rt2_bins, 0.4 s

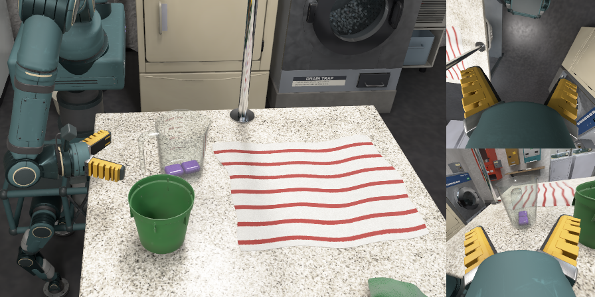R 171 -558 101, 96 26 -8, 26 -97 0, 86. L 393 -18 460, 0 0 -100, 0 100 0, 87. Camera 239 -1486 848, 14 77 -62, 99 -13 6

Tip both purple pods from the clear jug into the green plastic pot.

0 152 135 120 128 128 126 75 128 128 128 128 128 128 1
